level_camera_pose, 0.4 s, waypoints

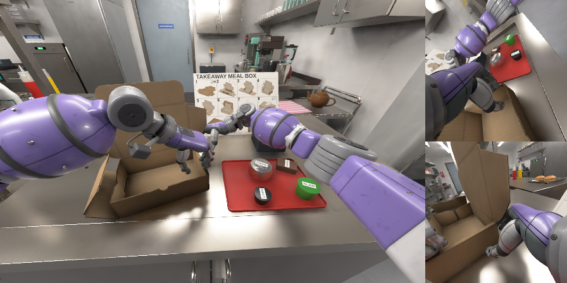R -51 325 420, -44 71 -55, -85 -14 51, 55, tips 15 12 124, 21 82 125, 4 82 125, -13 83 121. L -45 286 289, -1 100 10, -92 3 -39, 34, tips 15 -22 124, 21 -71 125, 4 -71 125, -12 -71 122. Base. Head -14 34. Camera 1274, 0 56 83, 100 0 0
R487581355456571445415486551055t500500500i500500500m500500500r500500500 L489571322499600510408503461034t500500500i500500500m500500500r500500500 B500500500 E500500

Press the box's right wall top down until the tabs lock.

R487581355456571445415487551053i501495501 L488574322496600508408500461036i501494503
